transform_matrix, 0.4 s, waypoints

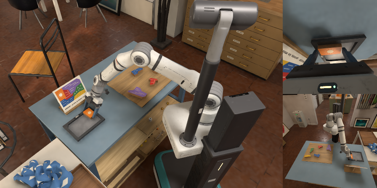R 318 641 35, -32 46 -83, -82 -57 0, 82. Base. Camera -584 514 1138, 65 -15 -74, -23 -97 0
matrix: 0.467 -0.824 -0.319 0.318 -0.682 -0.566 0.463 0.641 -0.562 0.002 -0.827 0.035; gripper: 0.082
base: 0.000 0.000 0.000

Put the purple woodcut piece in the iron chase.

matrix: 0.467 -0.825 -0.319 0.321 -0.683 -0.565 0.463 0.631 -0.562 0.002 -0.827 0.062
